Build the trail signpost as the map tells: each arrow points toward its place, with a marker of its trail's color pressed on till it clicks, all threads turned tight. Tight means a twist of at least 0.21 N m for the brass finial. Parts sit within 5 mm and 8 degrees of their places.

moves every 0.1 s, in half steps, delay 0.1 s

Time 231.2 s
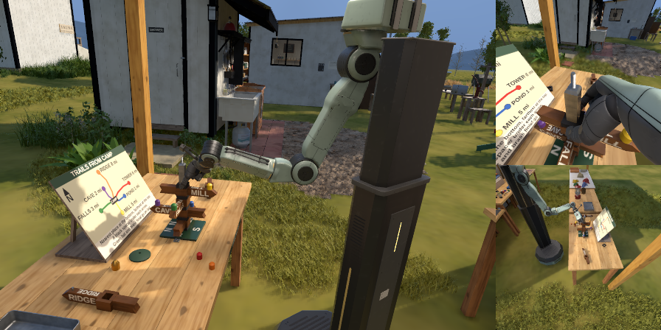C519 R439627553446584506511499599027t521523649i520584650m508553580r487550572e555596522

R530464481500486496500t500497500i500503500
R537460471499478494500t499503500i500498500m499499509r500498508
R536462461500472493500t499506500
R534468457501466491500
R530474455501464491500t499501500
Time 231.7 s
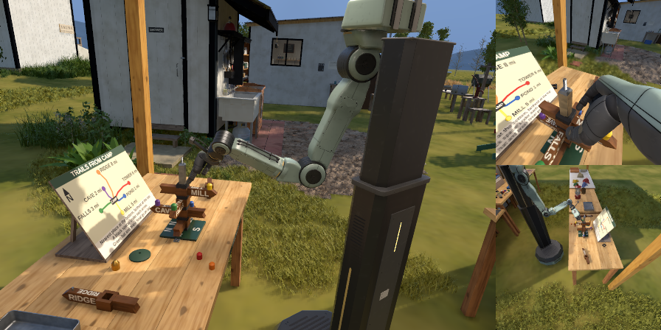C519 R448618546450586498495499600025t520524649i520585650m508552587r487548578e563598522

R527478456502464489500t499504499i500495499m500501500r500500499
R525482456502464489500t500502500i500499500m500500501r500500501
R523484455501466491500t500502500
R521488454503466492500m500500501r500500501
R521494454505464492500
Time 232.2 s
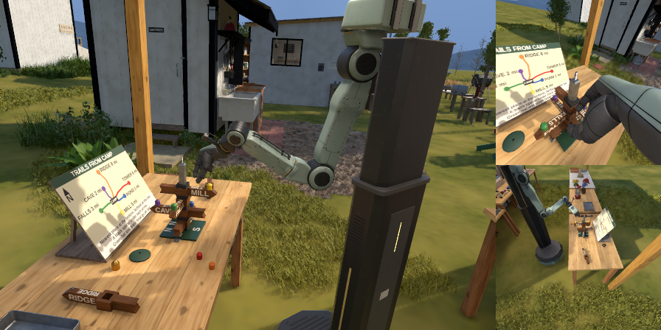C519 R456612533461591485461499592019t520529649i520582650m508552589r487548580e570600522

R521498454505464492500
R521504454504464490500
R520512456505464492500
R520516456507464493500
R521520454506464494500
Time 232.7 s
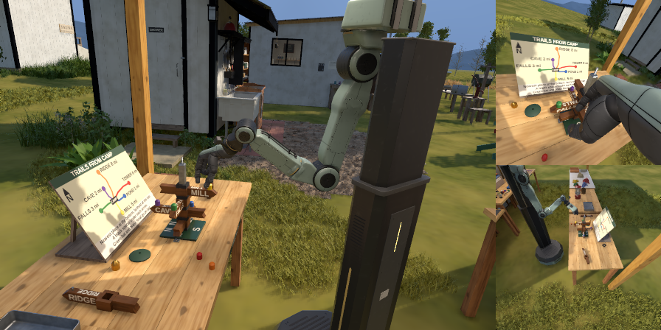C519 R462612520475595479432499573020t520529649i520583650m508552590r487548580e575601522

R524524454506466494500
R523528455507466493500
R521532454509464494500
R522536453508464495500
R522538453508466495500
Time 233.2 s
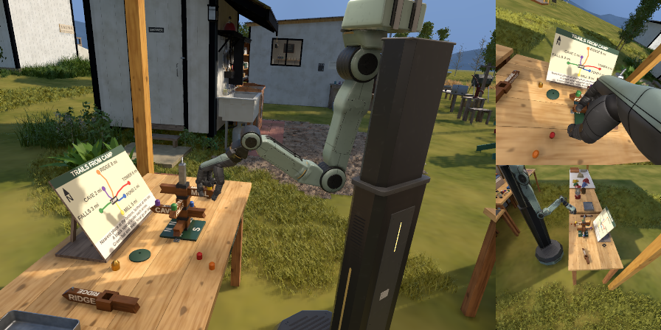C519 R469620507489597480411499546020t520529649i520583650m508552590r487548580e581602522

R522540453509466496500
R523544455508464498500
R521546454508464498500
R524546454510466499500
R525548452510466499500
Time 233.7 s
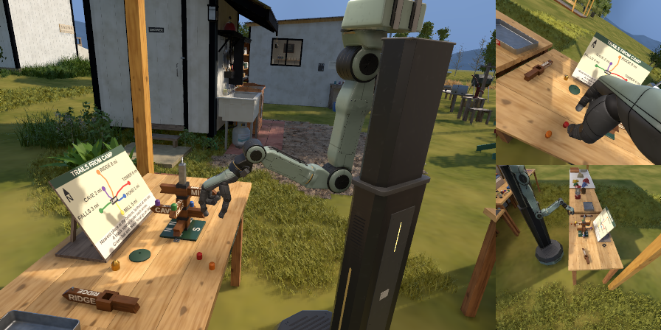C519 R476632494498599487401499513020t520529649i520583650m508552590r487548580e587603523

R524552454509466501500
R524554454509464501500
R524554454509464501500
R524554454510466504500
R524556454510466504500
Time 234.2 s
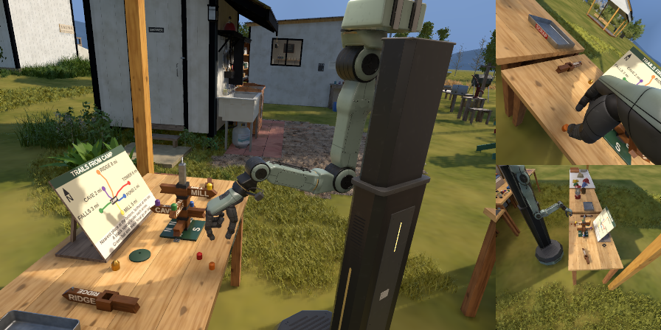C519 R483646481500600498402500478020t520529649i520583650m508552590r487548580e591603524

R522554457508468503500
R520548463505472503500
R516540470505478503500
R514532478503482502500
R509522485501488503500
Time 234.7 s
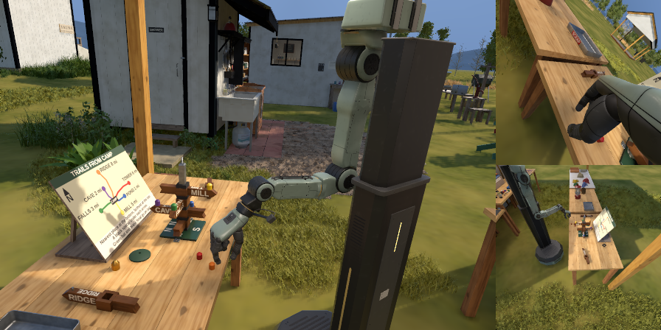C519 R488660471497600506412500452020t520529649i520583650m508552590r487548580e592603524

R506514490501492503500
R503506495
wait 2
R500500500
hold
B505500502
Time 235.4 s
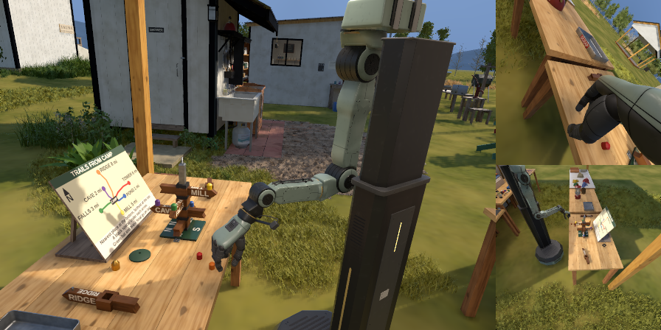C519 R490664468495600507416499446020t520529649i520583650m508552590r487548580e592603524

B514500506
B524500511
B534500514
B542501518
B548501521
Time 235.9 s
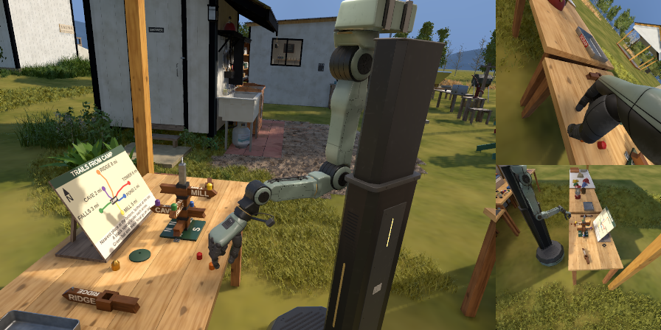C519 R487664472494600507417499444020t520529649i520583650m508552590r487548580e586603532

B553501521
B556501522
B558501524
R500500500 B557501524
B555501523
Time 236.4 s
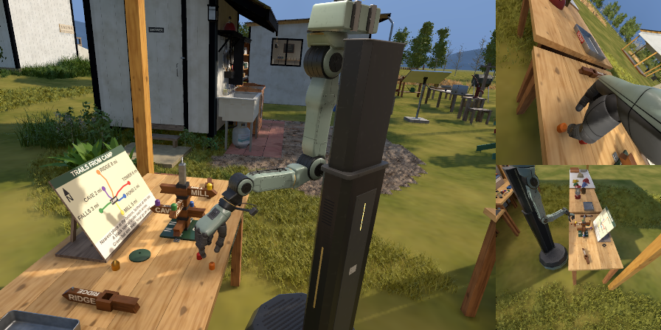C519 R472664488494600506423499437020t520529649i520583650m508552590r487548580e567603555

B551501522
B545501519
R500500500 B537501515
B529501511
B520501507
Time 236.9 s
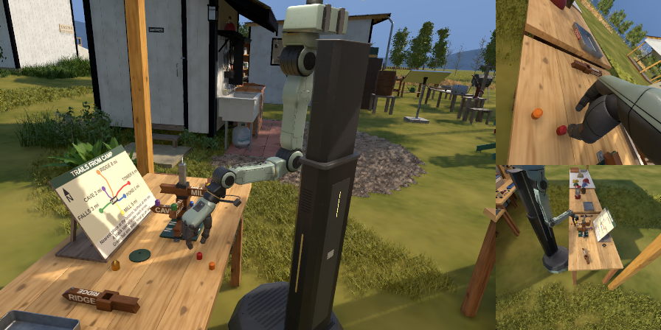C519 R458664500494600505428499431020t520529649i520583650m508552590r487548580e548603574

B510500503
hold
hold
hold
hold
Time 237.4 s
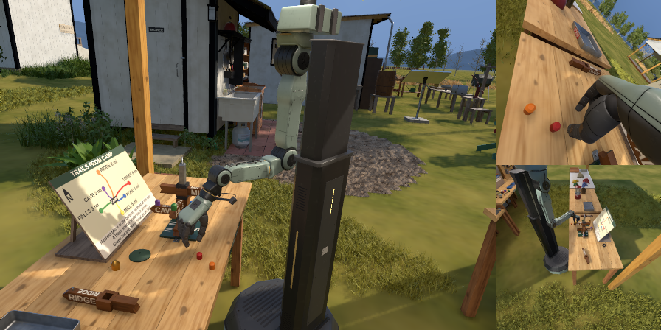C519 R456664502493600505429499430020t520529649i520583650m508552590r487548580e544603578

hold
R500500500500494500500
R501500499500488500500
R501500499500482500500
R500500500501476501500
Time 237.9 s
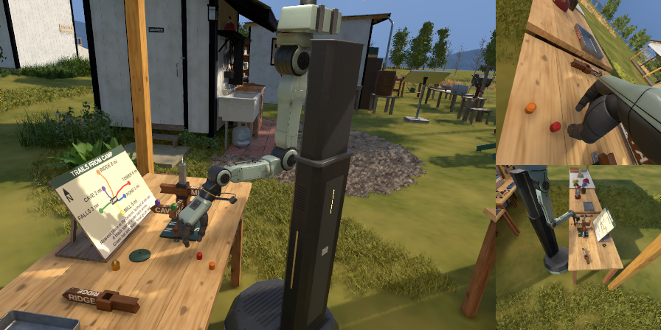C519 R456664502493600505432499427020t520529649i520583650m508552590r487548580e544603578

R500500500500472503500
R501500499499468501500
R500500500500466500500
R500500500500464500500
R501500499500464500500
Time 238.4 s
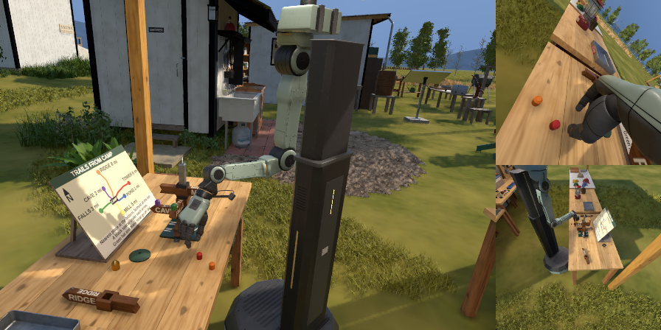C519 R456664502490599503455498410020t520529649i520583650m508552590r487548580e542603577

R500500500500466500500
R500500500499466501500
R500500500499464501500
R500500500500464500500
R500500500501466499500
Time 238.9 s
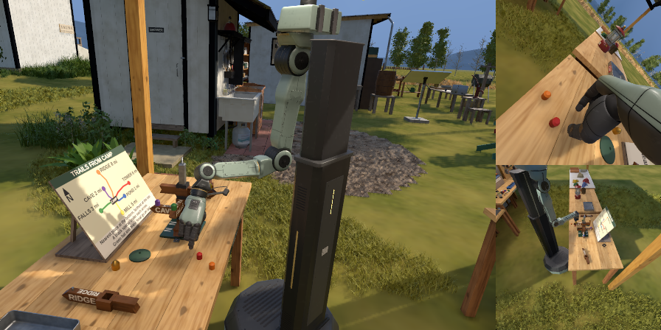C519 R456664501489599499485497401020t520529649i520583650m508552590r487548580e536602574

R500500500501466499500
R499498501499466499500
R500498500500466497500
R501500501501466499500
R499500501501466499500
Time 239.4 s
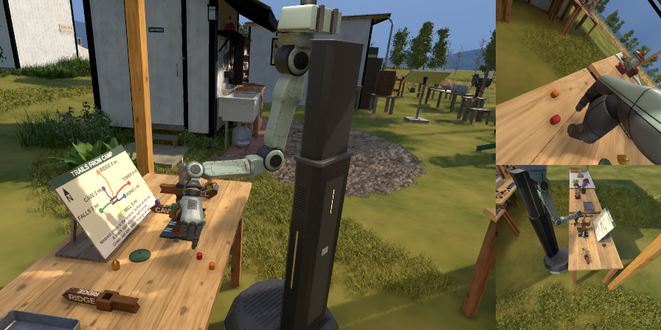C519 R456664501490599495523497403020t520529649i520583650m508552590r487548580e527601570

R500500500501466496500
R500498500501466496500
R500498503501464496500
R501498501501466496500
R501498501503466497500
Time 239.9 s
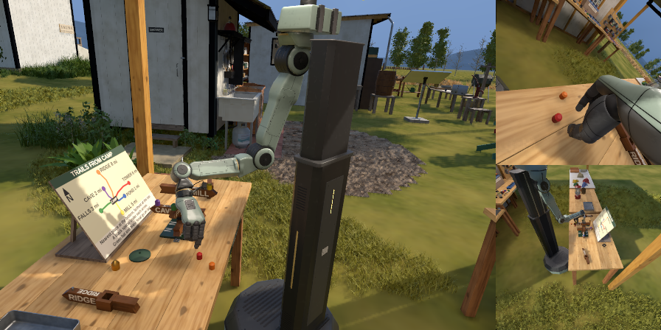C519 R456664501495600493554497416020t520529649i520583650m508552590r487548580e516598565

R501498501503466497500
R501498501504466496500
R503498500504466496500
R501498499504466496500
R501498501503468497500
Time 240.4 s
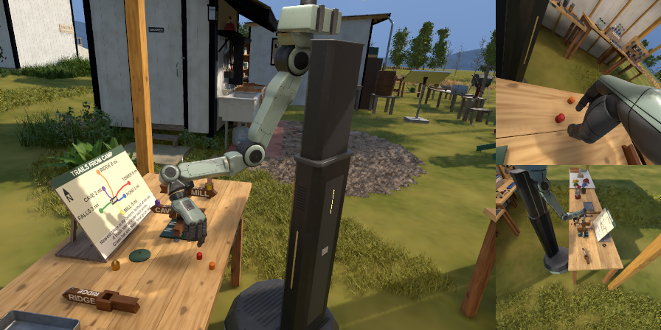C519 R457663502500600495579497438020t520529649i520583650m508552590r487548580e505593558

R501498501503472497500
R501498501504478498500
R501498501504482498500
R500498500501488499500
R501498499500492500500
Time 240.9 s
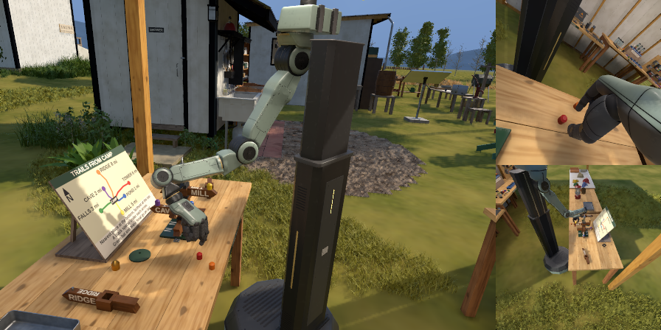C519 R458663502503600498591496460020t520529649i520583650m508552590r487548580e499588552

hold
R500500500
hold
hold
hold
R504514501
